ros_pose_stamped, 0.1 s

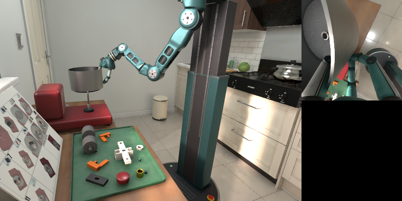R 385 -426 192, 24 -11 -96, -88 40 -26, 0, tips 0 -11 153, 6 3 151, -5 3 151. Base. Camera 824 664 445, -58 -75 -31, -80 60 4
pose: {position: {x: 0.3846, y: -0.4259, z: 0.1925}, orientation: {x: -0.536, y: 0.834, z: -0.111, w: 0.072}}
gripper: {position: 0.0000}
thumb: {thumb_x: 0.0000, thumb_y: -0.0112, thumb_z: 0.1526}
index: {index_x: 0.0056, index_y: 0.0032, index_z: 0.1511}
middle: {middle_x: -0.0052, middle_y: 0.0030, middle_z: 0.1508}
base: {forward: 0.0000, left: 0.0000, turn_left: 0.000}

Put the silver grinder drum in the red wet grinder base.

pose: {position: {x: 0.3941, y: -0.3916, z: 0.2249}, orientation: {x: -0.561, y: 0.812, z: -0.131, w: 0.089}}
gripper: {position: 0.0305}
thumb: {thumb_x: 0.0000, thumb_y: 0.0159, thumb_z: 0.1341}
index: {index_x: -0.0239, index_y: -0.0141, index_z: 0.1239}
middle: {middle_x: 0.0231, middle_y: -0.0136, middle_z: 0.1242}
